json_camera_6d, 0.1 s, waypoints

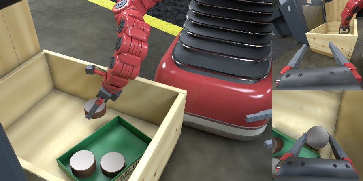R -146 60 929, -48 56 68, 32 -61 72, 75. L 297 96 636, -98 19 -2, -12 -56 82, 80. Camera 791, -1 -77 -64
{"right": {"position": [-0.146, 0.060, 0.929], "rotation": [-0.817, -0.565, -0.112, 0.322, -0.610, 0.724], "gripper": 0.075}, "left": {"position": [0.297, 0.096, 0.636], "rotation": [-0.143, -0.809, -0.570, -0.119, -0.557, 0.822], "gripper": 0.080}}

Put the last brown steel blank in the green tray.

{"right": {"position": [-0.146, 0.057, 0.924], "rotation": [-0.816, -0.567, -0.114, 0.318, -0.605, 0.730], "gripper": 0.063}, "left": {"position": [0.297, 0.096, 0.636], "rotation": [-0.143, -0.810, -0.569, -0.118, -0.557, 0.822], "gripper": 0.080}}
